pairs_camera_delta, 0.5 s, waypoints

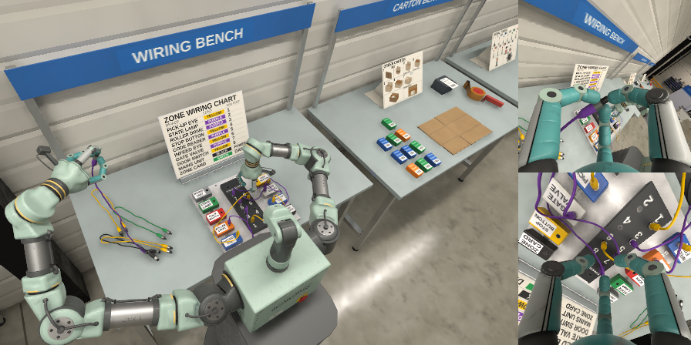R -42 55 1462, -9 63 77, -66 55 -52, 34, tips 0 -25 146, 21 12 146, -21 12 147. L -459 -55 933, 30 -60 74, 50 -57 -66, 14, tips 0 14 131, 13 -8 131, -13 -8 131. Base. Camera 1332, 9 -63 -77

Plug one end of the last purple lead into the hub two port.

R: position x=+0 y=+0 z=+0 rotation rx=+0.0 ry=-0.1 rz=+0.0 grip=+1 thumb thumb_x=+0 thumb_y=+0 thumb_z=+0 index index_x=+0 index_y=+1 index_z=+0 middle middle_x=+0 middle_y=+0 middle_z=+0 | L: position x=+4 y=-27 z=-33 rotation rx=+0.3 ry=-0.3 rz=+0.1 grip=-13 thumb thumb_x=+0 thumb_y=-2 thumb_z=-1 index index_x=-15 index_y=+4 index_z=-10 middle middle_x=+15 middle_y=+1 middle_z=-10 | base forward=+0 left=+0 turn_left=+0.0
